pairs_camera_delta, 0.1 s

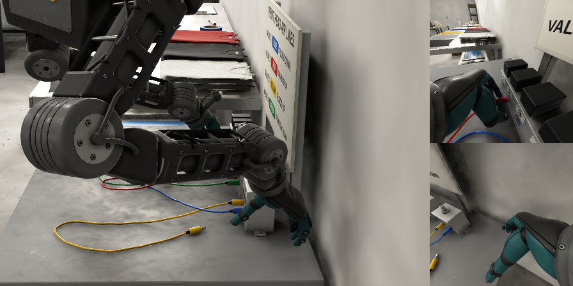R 94 151 1315, -36 66 66, 93 19 32, 96, tips 15 -12 123, 21 106 124, 4 106 125, -13 107 122. L 26 9 1951, 51 81 30, 4 32 -95, 4, tips 17 -33 106, 18 -61 108, 7 -43 73, -10 -40 65. Base. Camera 666, 2 -95 -32

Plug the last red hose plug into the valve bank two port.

R: position x=+0 y=+0 z=+0 | L: position x=+0 y=+0 z=+0 grip=-1 thumb thumb_x=+1 thumb_y=+1 thumb_z=+0 index index_x=+1 index_y=+5 index_z=+0 middle middle_x=+0 middle_y=+0 middle_z=+0 ring ring_x=+0 ring_y=+0 ring_z=+1 | base forward=+0 left=+0 turn_left=+0.0
